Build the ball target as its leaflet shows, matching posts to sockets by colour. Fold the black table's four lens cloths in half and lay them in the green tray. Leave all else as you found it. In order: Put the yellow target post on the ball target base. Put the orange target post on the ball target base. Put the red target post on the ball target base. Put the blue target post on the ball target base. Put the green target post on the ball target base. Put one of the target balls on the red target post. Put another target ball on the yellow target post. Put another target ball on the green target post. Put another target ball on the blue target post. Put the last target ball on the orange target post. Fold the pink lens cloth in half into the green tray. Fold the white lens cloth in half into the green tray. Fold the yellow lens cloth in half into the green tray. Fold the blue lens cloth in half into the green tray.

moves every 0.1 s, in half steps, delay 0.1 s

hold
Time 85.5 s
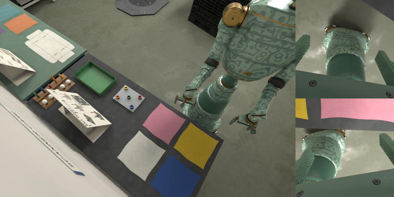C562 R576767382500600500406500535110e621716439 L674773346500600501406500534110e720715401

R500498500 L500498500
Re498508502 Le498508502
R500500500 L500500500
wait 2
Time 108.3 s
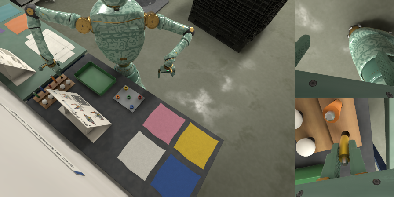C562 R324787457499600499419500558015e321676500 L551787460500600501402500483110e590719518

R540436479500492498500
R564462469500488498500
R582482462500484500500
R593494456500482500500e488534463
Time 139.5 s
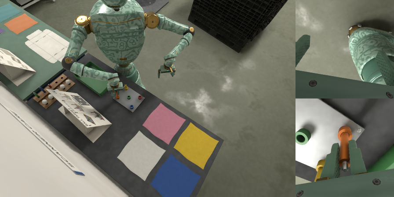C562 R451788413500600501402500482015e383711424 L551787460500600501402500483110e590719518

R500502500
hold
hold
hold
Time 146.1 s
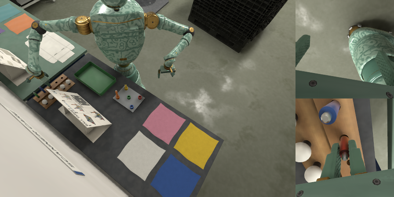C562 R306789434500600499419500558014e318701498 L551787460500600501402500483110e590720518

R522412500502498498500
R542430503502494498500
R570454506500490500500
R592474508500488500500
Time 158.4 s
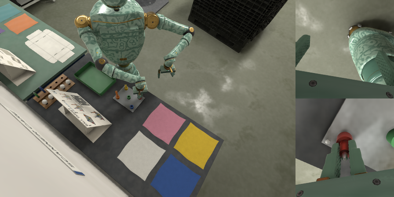C562 R497798414499600499401499483014e431723435 L551787460500600501402500483110e590720518

R508504501
hold
R510506502
R510504500
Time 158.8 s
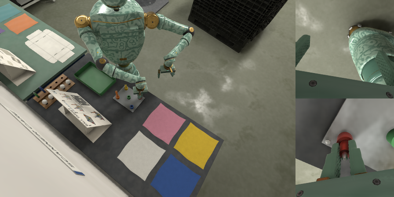C562 R497798414498600500402498483014e432723435 L550787460500600501402500483110e590720518

R509504497
R507504497
R502504498
R498504500
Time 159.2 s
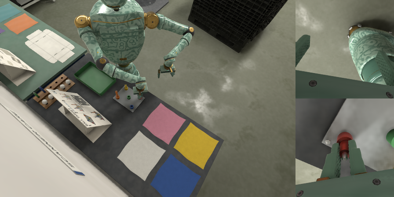C562 R497798414499600500402499483014e432723435 L551787460500600501402500483110e590720519

R496504501
R493504503
R493504503500498500500
hold
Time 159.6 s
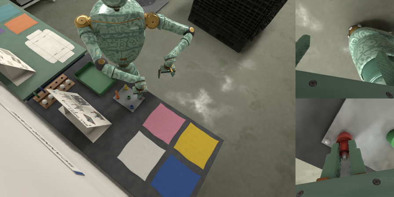C562 R497798414500600500402500482014e430723434 L551787460500600501402500483110e590720519

hold
R496506501
hold
R494506499
R492506499
R490506498
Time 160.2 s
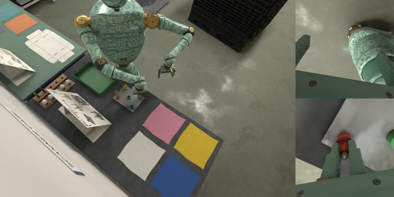C562 R497798414501600500402501482014e430723434 L551787460500600501402500483110e590720519

hold
R489506496
R484506497
R482506497
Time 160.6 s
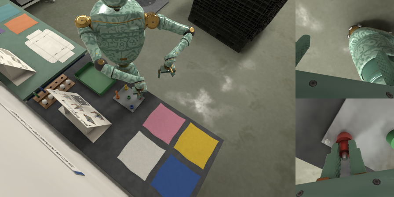C562 R497798414502600500402502482014e429723434 L551788460500600501402500483110e590720519

R484506497
R491508496500500502500
R494508497500502500500
R496510497500502498500
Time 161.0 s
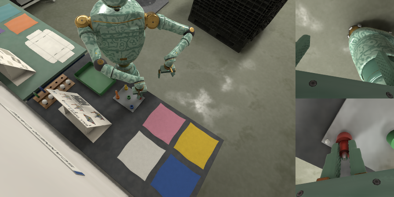C562 R497798414502600500402502482014e429723433 L551787460500600501402500483110e590720519

R496512497500500498500
R498512498500500498500
R498514498
hold
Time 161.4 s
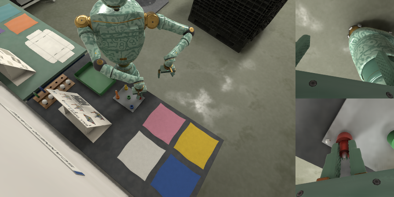C562 R497798414504600501402504482014e428723434 L551787460500600501402500483110e590720518

R498516500
R500500498500500500500
hold
hold
hold
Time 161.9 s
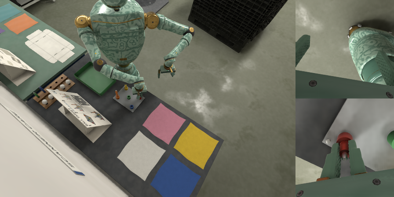C562 R497798414504600501402504482014e428723433 L551788460500600501402500483110e590720518

hold
hold
R500502500500500500532
hold
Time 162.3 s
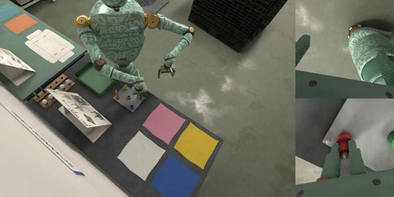C562 R497798414503600501402504482029e428723434 L551787460500600501402500483110e590720519

hold
hold
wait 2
R500474500
R500444500
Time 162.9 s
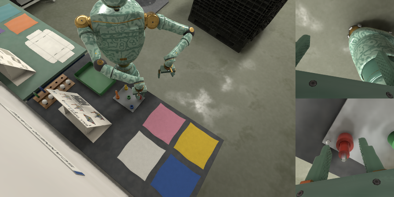C562 R497798414503600501402504482046e428723433 L551787460500600501402500483110e590720519

R498418500
R496406501
R484410501500502500500
R469424505
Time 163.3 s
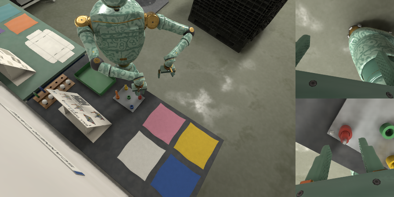C562 R497783414504600500402504482046e425715429 L551787460500600501402500483110e590720519

R444448508502504502500
R421470510502508502500
R403488511502510502500
R394496512502508502500
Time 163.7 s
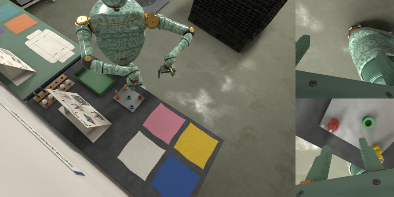C562 R484771416504600500401504486046e408706423 L551787460500600501402500483110e590720519

R392500511502508502500
R392502513502510502500
R390500513502510502500
R390500513501508504500
